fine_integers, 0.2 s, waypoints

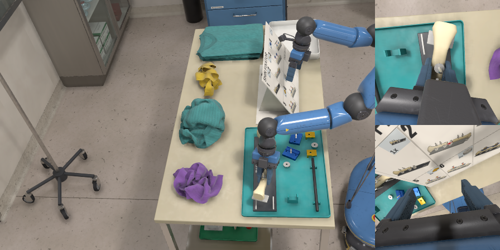R 526 27 218, 18 13 -97, -12 -98 -16, 94. L 533 518 95, 1 36 -93, 100 -3 0, 25. Base. Camera 216 1498 1504, 36 -60 -71, -92 -36 -17
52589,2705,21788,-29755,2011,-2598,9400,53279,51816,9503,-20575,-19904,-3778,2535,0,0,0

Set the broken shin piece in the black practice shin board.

52568,2670,21797,-29751,2011,-2599,9400,53397,51925,9062,-18845,-21337,-3454,0,-12,-19,-1
